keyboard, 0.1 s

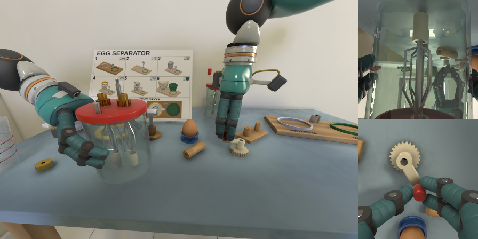R 114 143 272, -3 100 -5, -48 -6 -88, 8, tips 0 -14 145, 12 10 147, -12 11 146. L -117 127 217, 84 51 -17, 20 0 98, 98, tips 0 60 146, 12 -55 147, -12 -55 147. Base. Head -6 22. Camera 198, 0 38 93, 100 0 0

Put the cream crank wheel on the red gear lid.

R> r5 x8 L> x15
